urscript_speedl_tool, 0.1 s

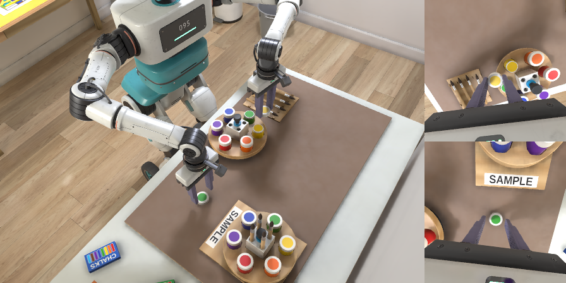R -93 979 561, 0 100 0, -69 0 -73, 56. L 124 914 843, 0 100 1, -75 1 -66, 42. Base. Camera 1790, -5 79 61, 100 6 0

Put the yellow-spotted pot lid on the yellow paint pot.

speedl(in_tool([-0.003, -0.001, 0.005, 0.01, -0.06, -0.01]), a=5) # right
rq_move(144) # right
speedl(in_tool([0.066, 0.141, -0.003, 0.00, 0.00, 0.00]), a=5) # left
rq_move(192) # left
set_base([0.000, 0.000, 0.00])
